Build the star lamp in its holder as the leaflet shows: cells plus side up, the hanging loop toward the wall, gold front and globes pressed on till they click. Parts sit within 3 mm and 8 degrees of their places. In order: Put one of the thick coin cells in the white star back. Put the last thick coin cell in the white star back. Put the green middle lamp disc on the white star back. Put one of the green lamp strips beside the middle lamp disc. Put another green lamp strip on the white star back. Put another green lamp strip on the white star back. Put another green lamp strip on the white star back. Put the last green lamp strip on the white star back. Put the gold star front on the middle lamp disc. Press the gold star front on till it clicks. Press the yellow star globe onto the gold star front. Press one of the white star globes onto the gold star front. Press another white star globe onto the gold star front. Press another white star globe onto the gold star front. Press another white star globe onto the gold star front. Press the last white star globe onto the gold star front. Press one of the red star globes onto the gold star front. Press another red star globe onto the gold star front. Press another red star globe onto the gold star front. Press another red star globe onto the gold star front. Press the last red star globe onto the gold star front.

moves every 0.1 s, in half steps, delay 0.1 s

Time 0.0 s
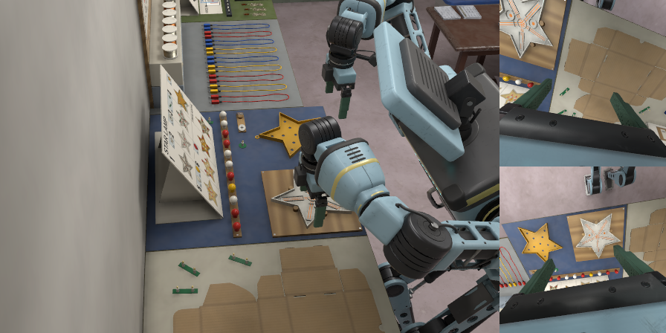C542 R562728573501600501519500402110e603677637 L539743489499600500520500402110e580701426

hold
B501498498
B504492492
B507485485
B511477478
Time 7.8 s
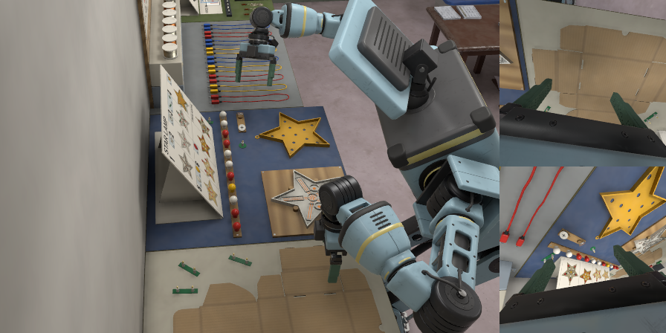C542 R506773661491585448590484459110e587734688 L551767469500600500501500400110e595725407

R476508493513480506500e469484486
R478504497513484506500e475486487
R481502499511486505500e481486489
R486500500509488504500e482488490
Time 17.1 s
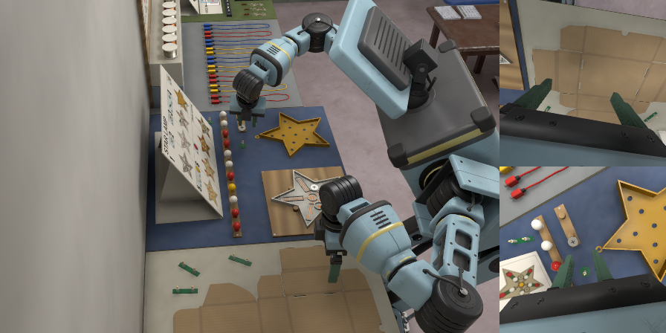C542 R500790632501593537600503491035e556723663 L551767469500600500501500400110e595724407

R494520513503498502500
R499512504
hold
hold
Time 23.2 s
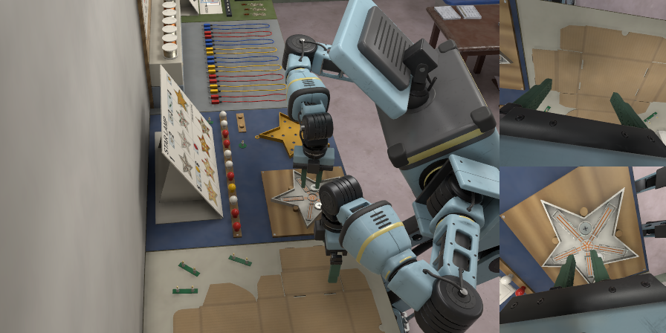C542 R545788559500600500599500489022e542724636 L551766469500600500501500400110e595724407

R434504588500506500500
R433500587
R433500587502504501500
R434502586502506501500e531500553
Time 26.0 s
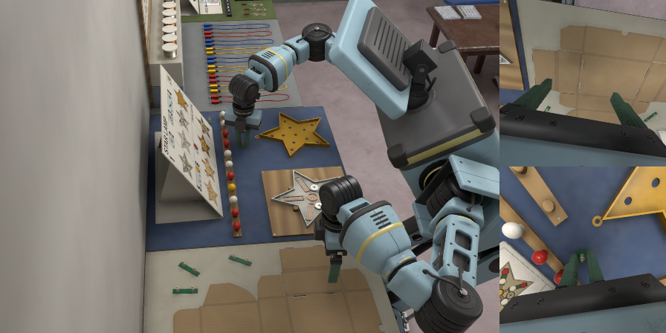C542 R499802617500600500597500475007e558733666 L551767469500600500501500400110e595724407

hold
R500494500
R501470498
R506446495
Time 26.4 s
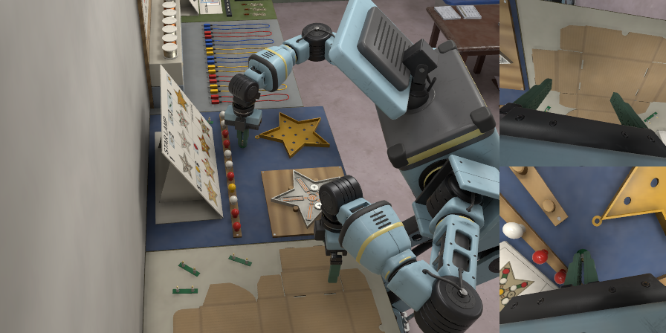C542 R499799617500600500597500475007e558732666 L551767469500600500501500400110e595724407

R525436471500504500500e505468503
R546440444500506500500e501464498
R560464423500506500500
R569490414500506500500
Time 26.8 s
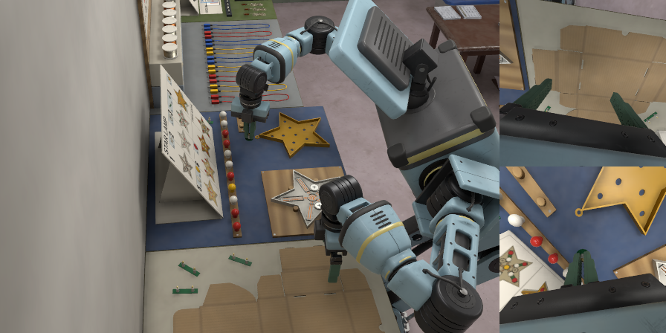C542 R508787607499600500596501471006e558726666 L551767469500600500501500400110e595724407

R570500412499506497500
R571500411499506497500
R572502409498506499500e471492461
R571502411500506500500e468490454
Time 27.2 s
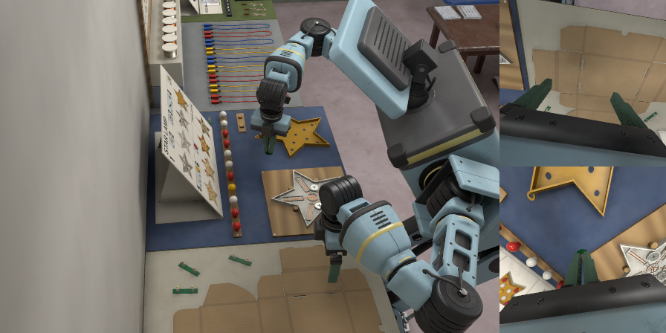C542 R524787588499600500594501467006e553725659 L551767469500600500501500400110e595725407

R570500412500506500500e465494445
R571500411498504499500e464494436
R571502411498506499500e464494429
R570502412498506499500e466494426
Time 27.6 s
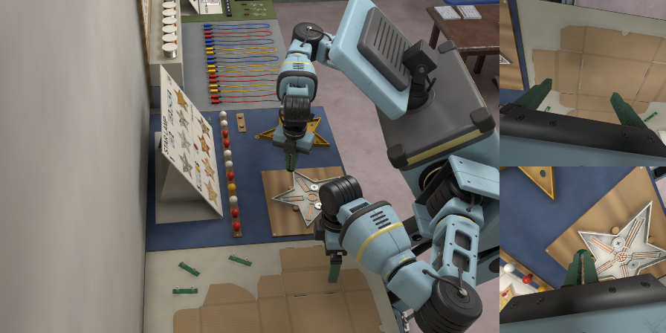C542 R539788569499600500593501463006e546724645 L551767469500600500501500400110e595725407

R564510418498506499500
R556526429
R534534458500504500500
R513534485
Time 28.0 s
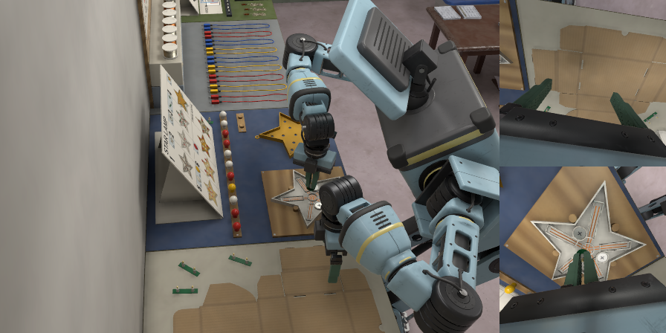C542 R551792555499600500592501460006e540726631 L551767468500600500501500400110e595725407

R501522498
R500508500
hold
hold
R500508500
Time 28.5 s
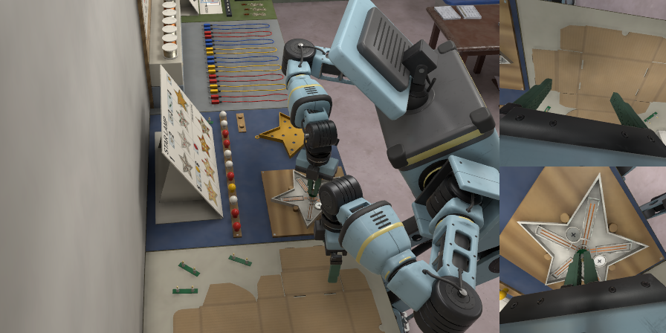C542 R551795555499600500591501459006e540728630 L551767469500600500501500400110e595725407

R500514500
R500514500
R499510502
R499508502
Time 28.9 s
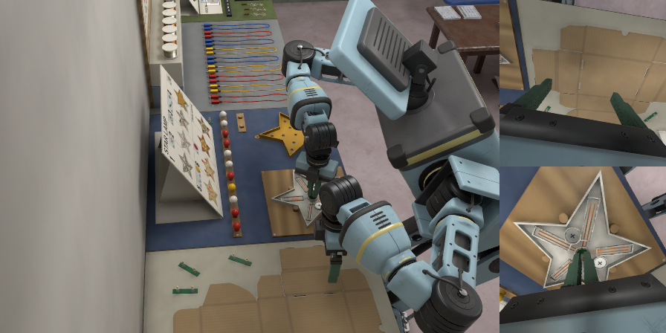C542 R551797555499600500591500459006e540729630 L551767469500600500501500400110e595725407

R500506500
hold
hold
hold
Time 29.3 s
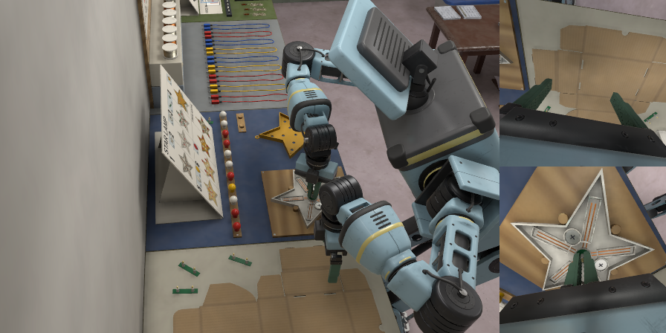C542 R551798555499600500591500459006e540730630 L551767469500600500501500400110e595725407

R500500500500500500510
hold
hold
hold
R500486500
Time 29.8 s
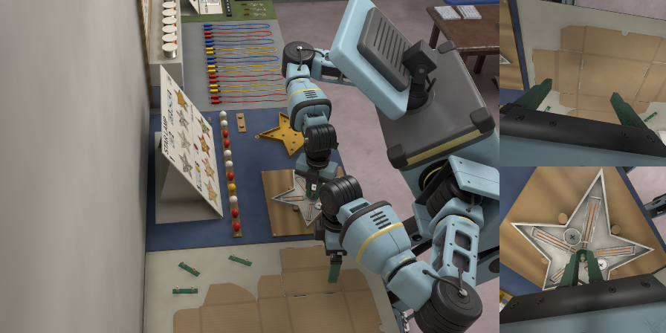C542 R551798555499600500591500459016e540730630 L551767469500600500501500400110e595725407

R499460502
R486450520500498500500
R464458548500494500500e519470557
R446474572500494500506
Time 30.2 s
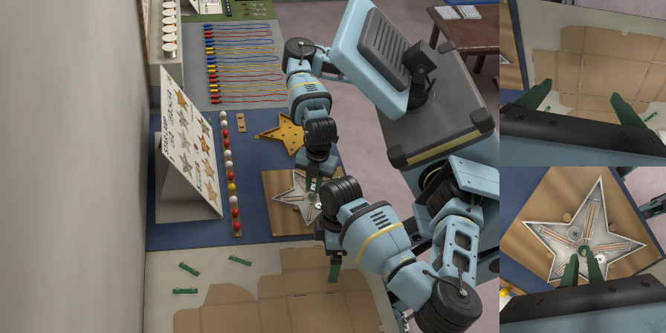C542 R549791557499600500592501460016e542725636 L551767468500600500501500400110e595725407

R438488583500494500500
R437498585501494498500
R436502587501494498500
R436502587500494500500e537502562
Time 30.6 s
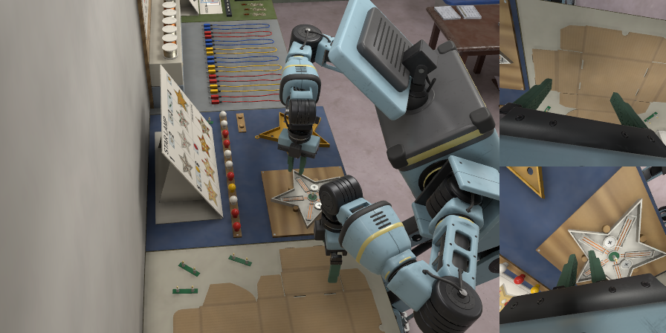C542 R535788575500600500594500465022e549726653 L551767469500600500501500400110e595725407

R436500587502494501500e536496554
R435500584502494501500
R435502584500494500500
R436500587500494500500
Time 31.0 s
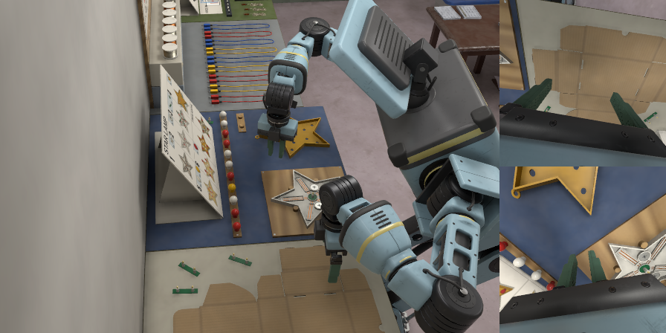C542 R521789593500600500595500469022e556726663 L551767469500600500501500400110e595724407

R436500587502494501500
R436500587502494501500
R434500586500494500500e511502512
R434500586500494500500e507498507
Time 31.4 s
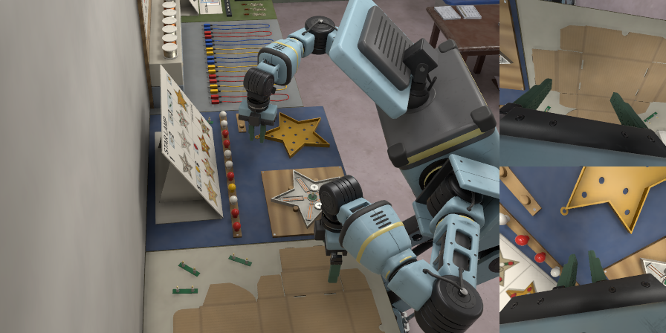C542 R507789612501600500596499474022e560728668 L551767469500600500501500400110e595724407

R436500587501494503500e504502505
R436500587501494503500e498504499
R436500587502494501500e488506489
R430500581502494501500e481502478
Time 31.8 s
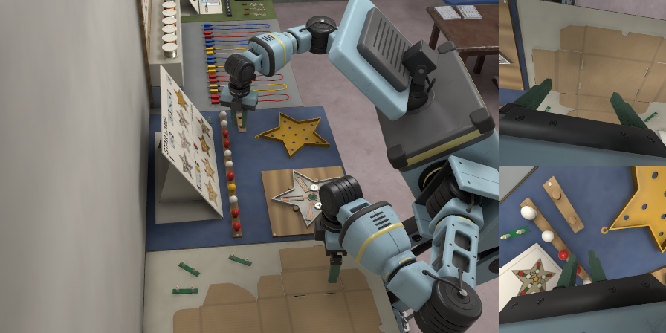C542 R492789630500600499598499478022e559728667 L551766469499600500501500400110e595725407

R426504573502494501500
R425504560502494501500
R434514542500494500500
R442512528
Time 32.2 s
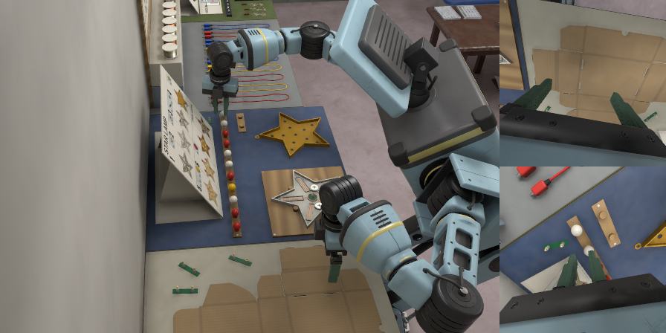C542 R477790645501600500598499482022e551731657 L551767469500600500501500400110e595724407

R459518518502498501500
R478528507502498501500
R493526500
hold
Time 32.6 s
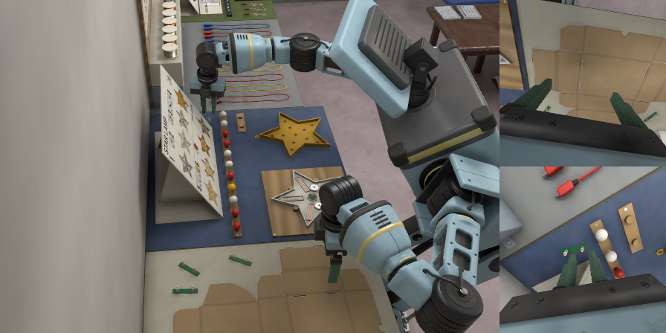C542 R470794648501600499599499484022e546734648 L551767469500600500501500400110e595724407

R498502499502500501500
hold
hold
hold
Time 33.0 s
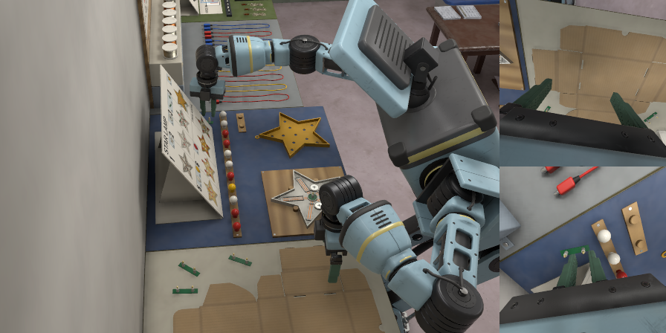C542 R470795648500600500599500484022e546734648 L551767469500600500501500400110e595724407

R502512501
R503526502500502500500
R503530502
R502524501
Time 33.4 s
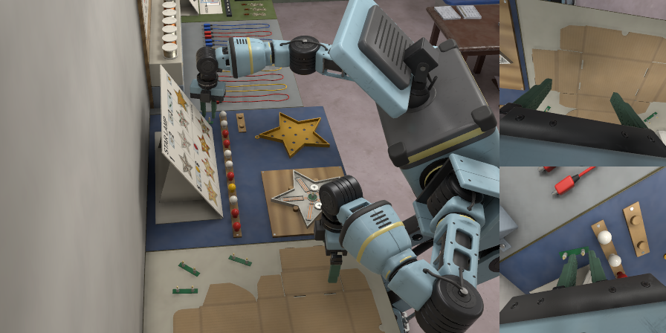C542 R470799648500600500599500484022e547736649 L551767469500600500501500400110e595724407

R500514500
hold
hold
R500500500500500500478
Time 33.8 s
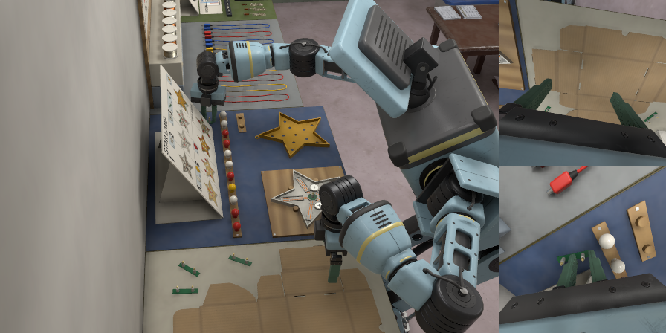C542 R470801648500600500599500484022e547737648 L551767469500600500501500400110e595724407

hold
hold
hold
R501496498
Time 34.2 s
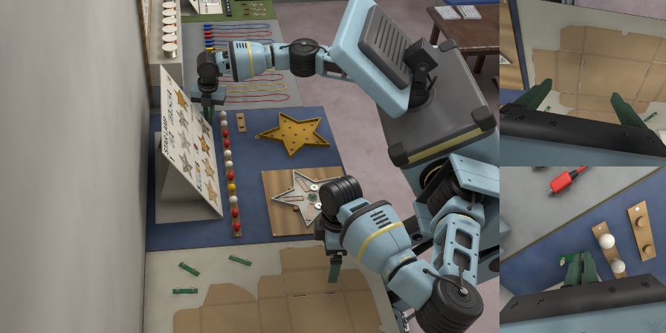C542 R470801648500600500599500483007e547737648 L551767469500600500501500400110e595724407

R501470498
R505444493499498502500
R520432470499496502500e523454540
R540440445500494500500e528458548
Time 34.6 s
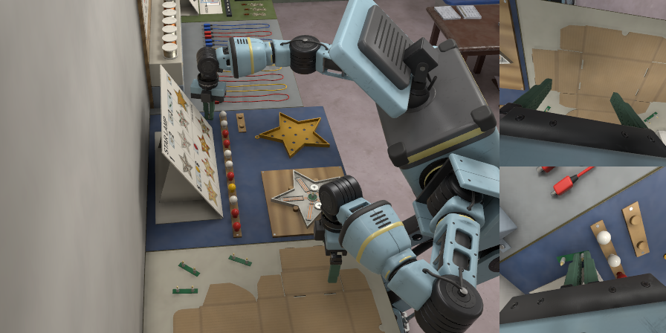C542 R471793647499600500599501484007e549732653 L551767469500600500501500400110e595724407

R555462426501492498500e530474545
R563484412499492497500e527488535
R568500408498494499500e520494528
R566500407498494499500e516490519
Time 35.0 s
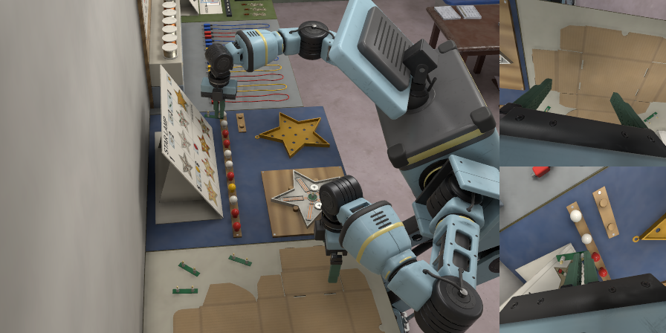C542 R483786631500600500599500490006e555727662 L551767469500600500501500400110e595725407

R567500406498492499500
R569500404498492499500
R569506407499492497500
R567502406499494497500
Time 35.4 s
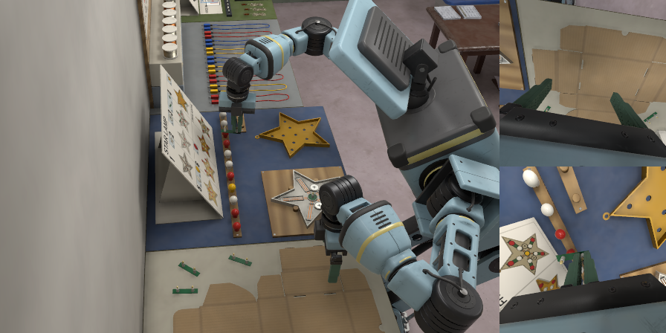C542 R498786611499600500600501495006e555727662 L551767469500600500501500400110e595724407

R566500404500494500500e483490476
R567500406500492500500
R567500406498492499500
R567502406498494499500
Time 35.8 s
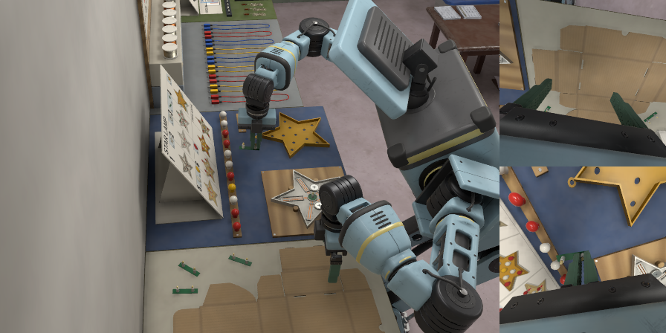C542 R513786591499600501600501500006e551725656 L551767469500600500501500400110e595724407

R566502407498494499500e470492448
R566502407499492497500
R566500407500492500500
R567502410500492500500
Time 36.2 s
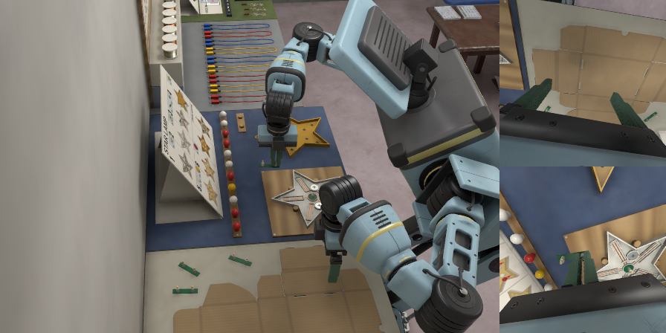C542 R528787572500600500600500505006e545724644 L551767469500600500501500400110e595724407

R562512417500494500500
R554524425498494499500e477506431
R533534452
R512534482500498500500
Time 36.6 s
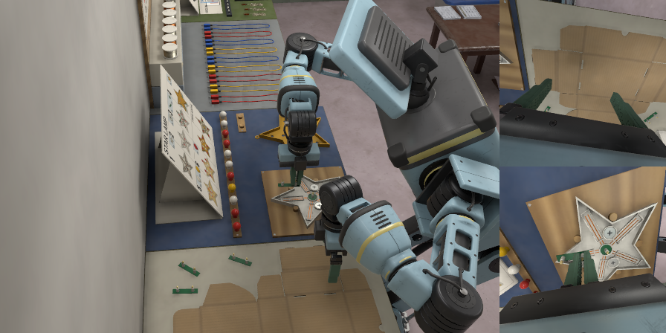C542 R540790555500600500599500510006e540725630 L551767469500600500501500400110e595724407

R501524498500498500500
hold
hold
hold
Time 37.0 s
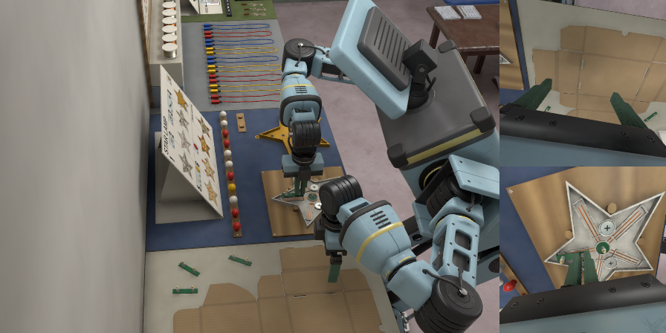C542 R541794554500600500599500511006e540727630 L551767469500600500501500400110e595724407

R500504500500494490500
R500510500501488481500
R500512500
R501510498
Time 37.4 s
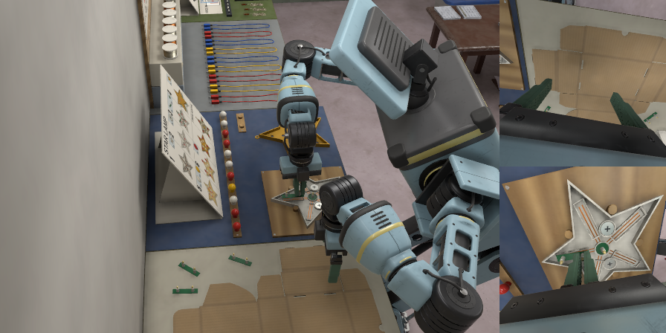C542 R541795554508600501598492516006e540730629 L551767469500600500501500400110e595724407

R498506499500500500500
R494502501
R496502502499500504500
R500504500499500509500
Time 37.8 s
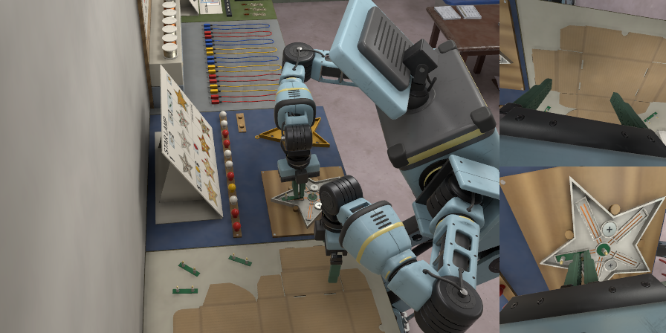C542 R540797554508600501598492516006e540730630 L551767469500600500501500400110e595724407

R503506499499500512500
R503506499499500512500
hold
R500502500
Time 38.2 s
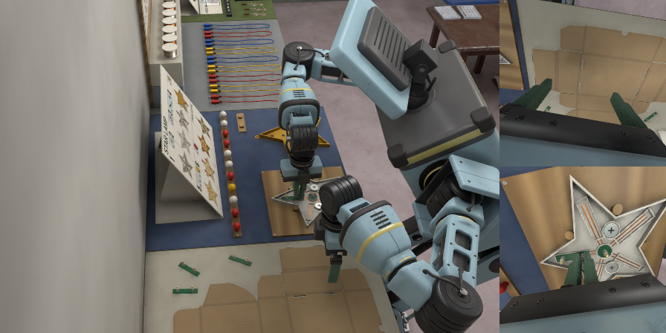C542 R541798554500600500599500517006e540730630 L551767469500600500501500400110e595724407

hold
hold
R500500500500500500510 L472508502500500500460
R500496500 L439516504501500503460
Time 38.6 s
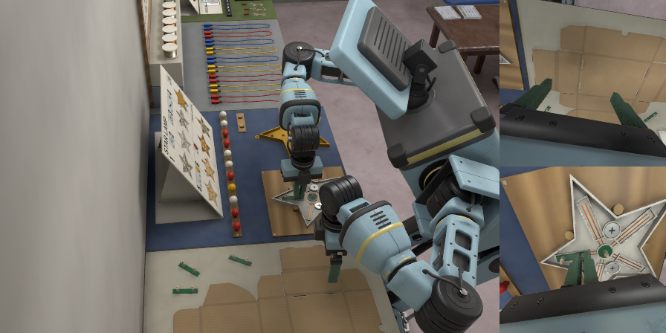C542 R541798554500600500599500516007e540730630 L549767469499600500501500400105e593724407

R499476502 L413522506499500504460
R499450504e504464508 L398526507500498507460e441496530
R502428521 L389528509499498509460e439496533
R502422543 L388530508499500509461e438496537
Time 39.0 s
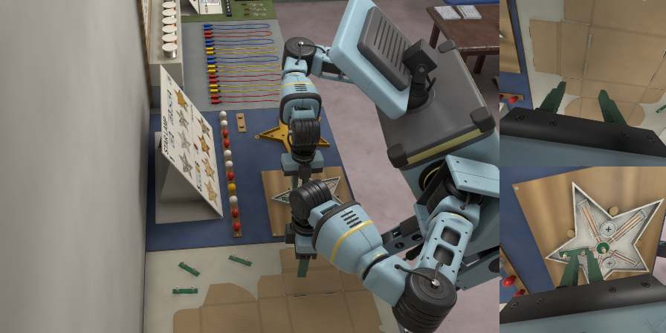C542 R541788555500600500599500517016e541724632 L528772470496600500502500400047e581724413

R501444573 L389530509500500507500
R499470594 L388528508502500508500
R501488605 L387528509500500510500
R501494608 L387528509500500510500
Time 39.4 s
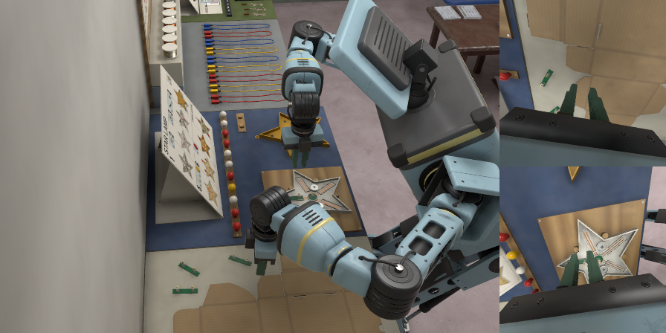C542 R540780574500600499599500516016e549721651 L504778471491600500502500400022e568725422

R501496608e564502595 L387528509499498509500e441506557
R501494605 L388528508499498509500
R501494605 L388528508500500510500
R501494605 L391530507500500510500
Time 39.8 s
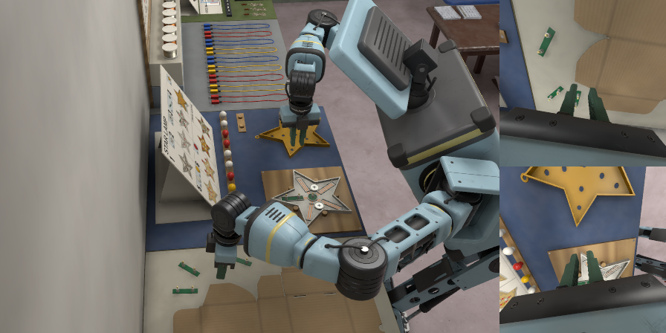C542 R540779597500600499599500516016e563722671 L480784472485599500502500400022e555728435

R501494608 L393532507
R501494608e588512563 L405532508500498507500
R502496606e587508553 L438534506500500507500
R502494603502500501500 L470534501
